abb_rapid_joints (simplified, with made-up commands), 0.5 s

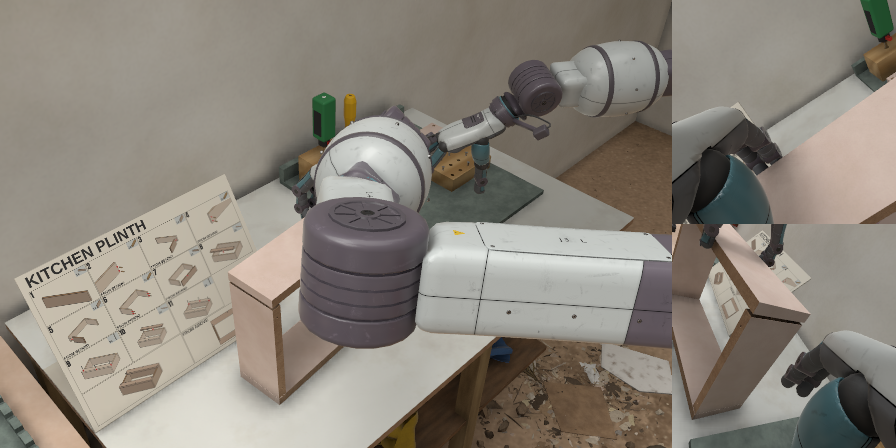R joints 48 65 -50 117 58 -44 14, 624 -248 196, 13 10 -99, 81 56 16, 113, tips 21 -9 153, 33 125 155, 9 125 154. L joints 109 36 -110 109 51 -63 77, 710 49 261, 2 6 -100, -99 16 -1, 96, tips 20 1 153, 30 -115 154, 6 -116 155. Torso joints 546. Base. Camera 189 902 1078, 40 -66 -63, -85 -52 0
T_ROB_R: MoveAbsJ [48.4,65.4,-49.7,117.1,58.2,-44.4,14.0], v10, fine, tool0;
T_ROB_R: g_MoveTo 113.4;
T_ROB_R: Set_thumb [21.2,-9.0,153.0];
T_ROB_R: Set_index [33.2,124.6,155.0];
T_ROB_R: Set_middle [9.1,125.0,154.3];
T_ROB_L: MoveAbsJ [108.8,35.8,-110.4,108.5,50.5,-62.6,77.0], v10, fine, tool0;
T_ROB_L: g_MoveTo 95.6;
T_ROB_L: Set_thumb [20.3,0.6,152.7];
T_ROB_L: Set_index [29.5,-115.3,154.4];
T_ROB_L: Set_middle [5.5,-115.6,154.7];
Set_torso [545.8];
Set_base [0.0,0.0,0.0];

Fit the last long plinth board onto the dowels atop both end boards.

T_ROB_R: MoveAbsJ [48.5,65.4,-49.7,117.1,58.1,-44.3,14.0], v10, fine, tool0;
T_ROB_R: g_MoveTo 113.8;
T_ROB_R: Set_thumb [21.2,-9.2,152.9];
T_ROB_R: Set_index [32.7,123.8,155.0];
T_ROB_R: Set_middle [8.6,124.8,154.3];
T_ROB_L: MoveAbsJ [109.1,35.7,-110.2,108.5,51.3,-63.3,76.3], v10, fine, tool0;
T_ROB_L: g_MoveTo 107.0;
T_ROB_L: Set_thumb [20.3,8.3,152.8];
T_ROB_L: Set_index [29.5,-122.6,154.3];
T_ROB_L: Set_middle [5.5,-122.6,154.7];
Set_base [0.1,0.1,0.0];
